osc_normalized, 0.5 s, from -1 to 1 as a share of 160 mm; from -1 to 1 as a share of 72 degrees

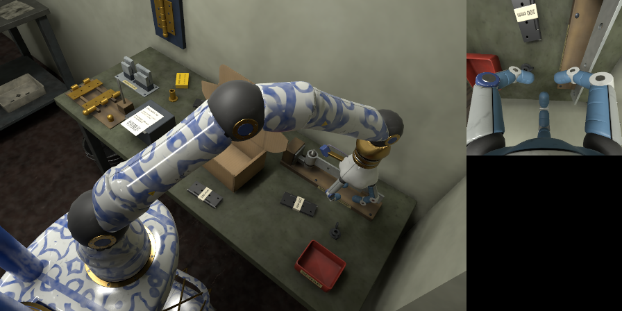R 434 -437 105, -1 -1 -100, 75 -66 0, 36, tips 0 -26 133, 22 13 133, -23 13 133. Base. Camera -105 -333 810, 58 24 -78, 42 -91 4

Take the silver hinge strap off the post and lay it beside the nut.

[0.531, 0.170, -0.053, 0.000, -0.003, 0.317, 0.49, 0.000, 0.000, 0.000, 0.000, 0.000, 0.000, 0.000, 0.000, 0.000, 0.000, 0.000, 0.000]
